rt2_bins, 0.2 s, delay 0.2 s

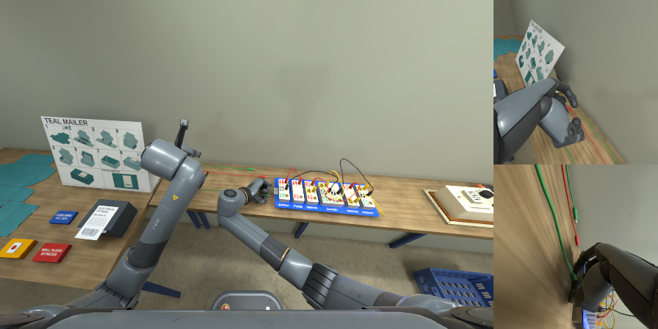R 510 -92 6, -1 -74 -68, 96 -20 20, 1, tips 17 32 107, 25 53 108, 6 44 73, -13 40 65. L 544 187 227, 59 -41 -70, -43 -89 16, 10, tips 17 -28 108, 26 -64 109, 6 -44 75, -13 -40 67. Base. Head 0 48. Camera 128 0 623, 67 0 -74, 0 -100 0

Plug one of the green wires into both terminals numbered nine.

0 128 128 128 128 128 128 255 128 129 128 128 127 128 128 128 127 128 128 127 128 128 128 128 128 128 230 128 128 128 128 128 128 128 128 128 128 128 128 128 128 128 128 128
